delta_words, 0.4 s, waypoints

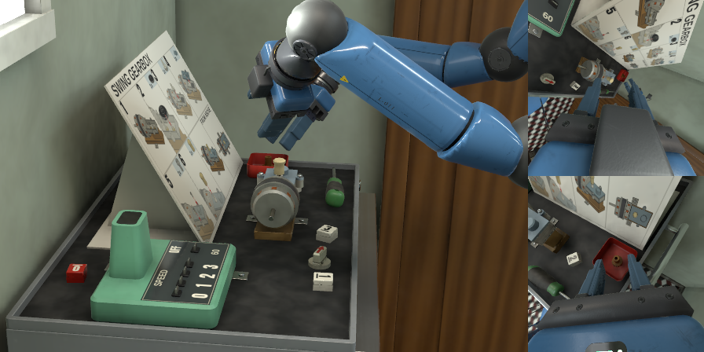R 39 531 1629, -57 71 -41, -58 0 81, 42. L 6 357 1223, -28 67 69, -25 -74 62, 52. Base. Camera 596, 1 35 94, 100 -2 0

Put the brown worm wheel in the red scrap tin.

R right 41 up 59 away 29 open 19 L right 0 B500500500
